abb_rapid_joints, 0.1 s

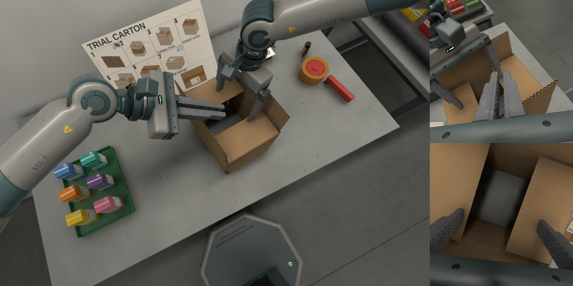R joints 109 38 -124 102 -71 58 -49, 603 -193 228, -3 17 -99, 97 23 1, 128. L joints 83 27 -83 99 -59 52 -52, 548 -108 347, -23 -78 -58, -94 34 -8, 8. Torso joints 806. Base. Camera 349 -12 807, 28 -11 -95, -47 -88 -4
T_ROB_R: MoveAbsJ [108.8,37.6,-124.2,102.0,-71.4,58.4,-49.4], vmax, fine, tool0;
T_ROB_R: g_MoveTo 128.0;
T_ROB_L: MoveAbsJ [82.9,26.6,-83.1,98.8,-59.5,51.6,-52.5], vmax, fine, tool0;
T_ROB_L: g_MoveTo 7.9;
Set_torso [806.4];
Set_base [0.0,0.0,0.0];

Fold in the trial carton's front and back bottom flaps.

T_ROB_R: MoveAbsJ [108.3,37.4,-124.2,101.5,-70.9,58.6,-49.9], vmax, fine, tool0;
T_ROB_L: MoveAbsJ [73.0,29.3,-75.4,95.5,-49.7,53.4,-64.2], vmax, fine, tool0;
T_ROB_L: g_MoveTo 9.0;
